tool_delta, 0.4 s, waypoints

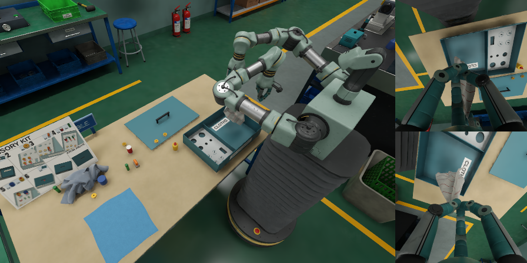R 244 703 974, 0 100 0, -61 0 79, 0, tips 0 -8 148, 2 3 145, -7 3 148. L 371 703 841, 0 100 1, -44 0 -90, 5, tips 0 -2 144, 9 12 145, 13 -5 139. Base. Camera 1062, 4 77 64, 100 -5 0

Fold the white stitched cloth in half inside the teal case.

R500500500500500500546t500533476i469480469m538479463 L500500500500500500495t500506503i495487502m483502507 B500500500
